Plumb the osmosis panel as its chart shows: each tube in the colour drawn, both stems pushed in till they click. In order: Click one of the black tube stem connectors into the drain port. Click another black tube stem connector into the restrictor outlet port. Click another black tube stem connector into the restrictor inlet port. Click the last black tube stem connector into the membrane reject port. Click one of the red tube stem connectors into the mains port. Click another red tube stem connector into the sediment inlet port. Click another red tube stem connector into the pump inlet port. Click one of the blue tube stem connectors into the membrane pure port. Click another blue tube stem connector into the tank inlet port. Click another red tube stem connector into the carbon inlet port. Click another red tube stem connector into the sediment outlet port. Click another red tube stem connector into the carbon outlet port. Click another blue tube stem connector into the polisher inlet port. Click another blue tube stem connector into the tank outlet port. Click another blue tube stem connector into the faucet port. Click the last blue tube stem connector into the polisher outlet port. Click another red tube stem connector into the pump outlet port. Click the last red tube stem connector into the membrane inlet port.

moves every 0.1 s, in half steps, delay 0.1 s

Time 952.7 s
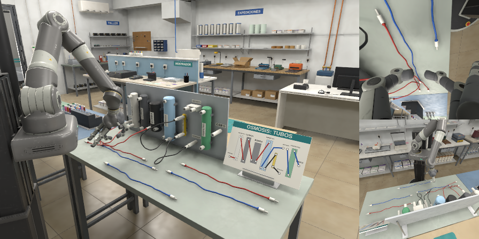C518 R407638571484595526418502443022t500476658i530625657m500522660r470625657e363490545

R468584456498472508500e525572556
R475576464496484507500e518570548
R483556474
R490538485499498502500
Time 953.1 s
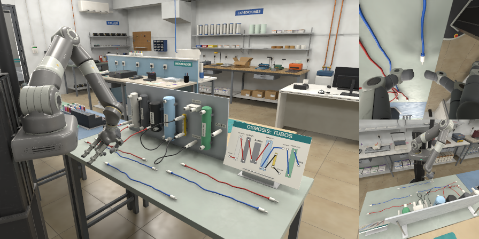C518 R399656562473595519433496426022t500476658i530625657m500522660r470625657e368505558

R497520494
hold
hold
R500510500
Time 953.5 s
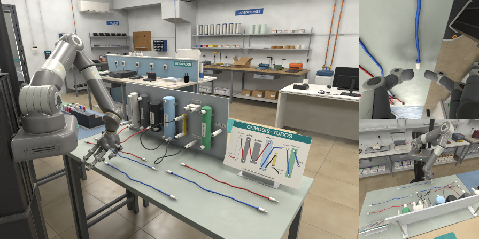C518 R398661560472594518433495426022t500476658i530625657m500522660r470625657e370510561

R497524501
R499532502
R499534502
R498526499
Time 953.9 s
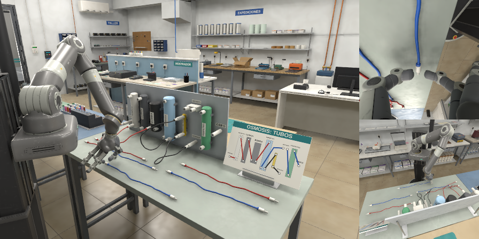C518 R398666560472594518433495426022t500476658i530625657m500522660r470625657e371514563

R500514500
R500506500
Rt500499501
hold
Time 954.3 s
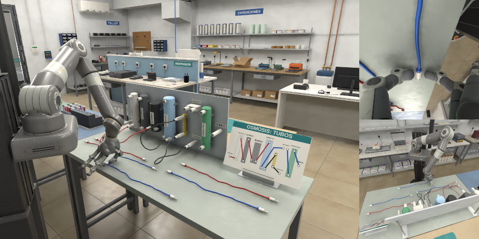C518 R397669560473594518433495426022t500477657i530625657m500522660r470625657e372518564

hold
Rt500503501m500495500
hold
Rt500504501m500495500
Rt500503501m500495500
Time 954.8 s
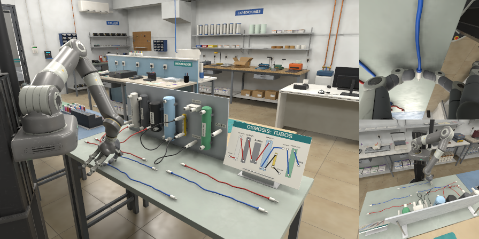C518 R398669560473595518433495426016t500479657i530625657m500518660r470625657e371518564

Rt500503501m500495500
Rt500503501m500495500
Rt500499500m500499499
Rt500503498i500498502m500492495r500497503
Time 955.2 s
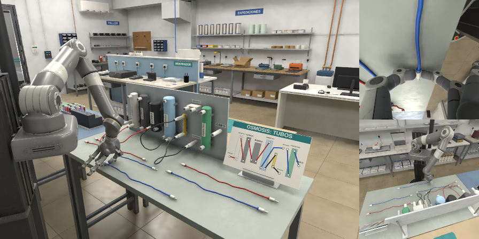C518 R398669560473595518433495426010t500481658i530625657m500514661r470625657e372518564

Rt500508495i500495505m500484490r500493506
Rt500512493i500491507m500479487r500493506
Ri500492507m500481488r500492506
Rt500513494i500492506m500480488r500492506
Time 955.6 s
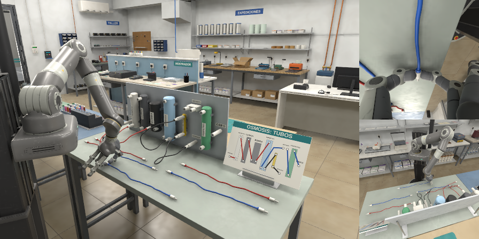C518 R398670560473594518433495426007t500482656i530618663m500512659r470618662e372518564

Ri500492506r500492506
Ri500492505r500492505
Ri500492505r500492505
R500488500t500518490m500471480r500493504e490492497
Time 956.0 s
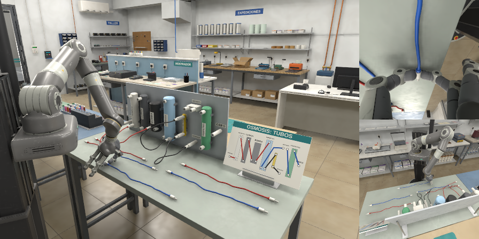C518 R398670560473594518433495426007t500482656i530608670m500512659r470608670e372518564

R503468502t500520488i500494504m500468477r500493504
R513442514503496495500t500518490i500494503m500471480r500493504
R530420529508490486500t500515492i500493504m500475484r500491504
R542414543514492476500t500512494m500480488r500493504e451426453
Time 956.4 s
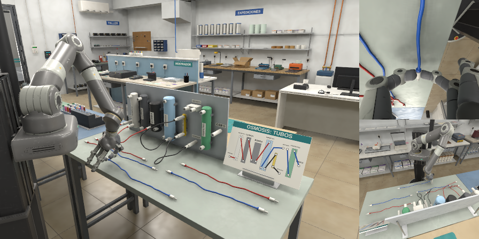C518 R400660562475595519435498424006t500483657i530601674m500512660r470600674e369511561

R549426554521502464500t500513493i500496502m500478486r500495502e436442456
R554440559527514458500t500515491i500499500m500475483e427462462
R555450560528522456500t500518489i500501499m500472480r500500499e418488473
R557458561523530460500t500519488i500500499m500469477r500500499e413508482
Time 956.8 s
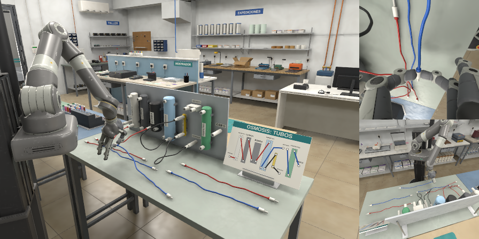C518 R411645574502594535435528429006t500483657i530597676m500512660r470593677e357499552

R559464562518540464500t500521486i500499500m500466474e414522489
R559468565514546471500i500498501e435520492
R558472564508552482500i500498501m500466473r500501500e471506495
R556478558505556491500e519490499
